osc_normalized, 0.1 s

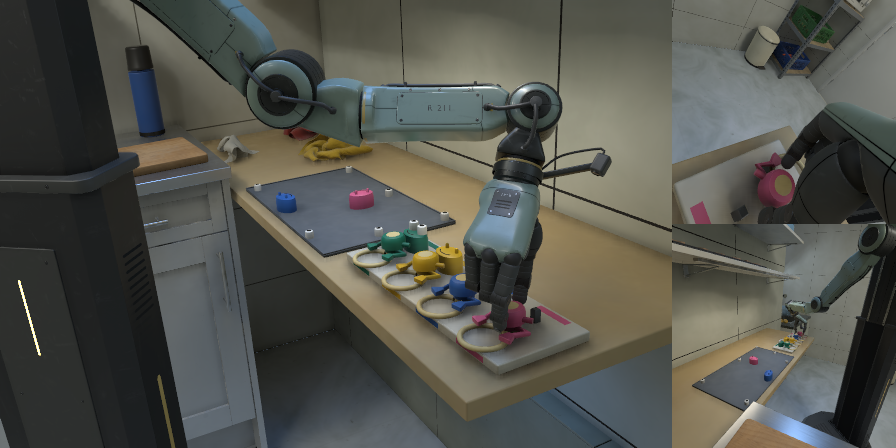R 32 -587 56, 5 1 -100, -95 30 -4, 33, tips 20 20 149, 20 92 150, 8 53 84, -13 50 74. Base. Camera -778 -619 493, 89 29 -36, 28 -96 -8

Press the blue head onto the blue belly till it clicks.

[0.010, 0.007, 0.050, -0.005, 0.004, 0.021, 0.38, -0.004, -0.018, 0.000, 0.000, 0.018, 0.000, 0.000, 0.000, 0.000, 0.000, -0.004, 0.008, 0.000, 0.000, 0.000]
